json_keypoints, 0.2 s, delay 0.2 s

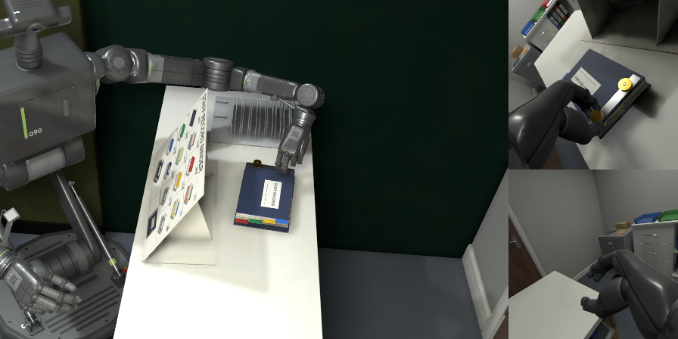R 589 -206 201, 46 71 -53, 89 -35 29, 35, tips 15 22 124, 24 72 125, 7 72 125, -10 40 66, -21 39 60. L 435 559 55, 0 0 -100, -45 89 0, 14, tips 17 -33 124, 24 -64 125, 5 -60 124, -11 -43 56, -22 -42 51. Base. Camera 1427 -524 1383, -53 51 -68, 63 77 9
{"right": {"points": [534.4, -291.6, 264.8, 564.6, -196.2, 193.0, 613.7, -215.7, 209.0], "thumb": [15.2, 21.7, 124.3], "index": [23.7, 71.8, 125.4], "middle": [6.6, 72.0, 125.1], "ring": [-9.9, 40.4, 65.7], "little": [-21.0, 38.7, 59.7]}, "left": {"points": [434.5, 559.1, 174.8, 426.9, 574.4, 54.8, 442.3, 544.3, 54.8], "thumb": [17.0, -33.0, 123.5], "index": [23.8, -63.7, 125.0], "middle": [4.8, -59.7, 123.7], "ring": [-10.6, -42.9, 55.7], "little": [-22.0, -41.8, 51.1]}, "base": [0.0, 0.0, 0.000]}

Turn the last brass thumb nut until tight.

{"right": {"points": [534.7, -291.9, 264.3, 565.0, -196.5, 192.7, 613.9, -216.0, 208.6], "thumb": [15.3, 21.8, 124.3], "index": [23.5, 72.1, 125.4], "middle": [6.6, 72.4, 125.1], "ring": [-9.9, 40.9, 64.8], "little": [-20.7, 38.6, 59.8]}, "left": {"points": [435.0, 559.1, 175.1, 431.3, 568.3, 55.1, 438.9, 549.7, 55.1], "thumb": [12.6, -58.9, 111.5], "index": [21.2, -47.6, 119.1], "middle": [6.1, -52.3, 120.7], "ring": [-10.8, -43.2, 55.2], "little": [-21.3, -41.0, 51.5]}, "base": [0.2, 0.0, 0.000]}
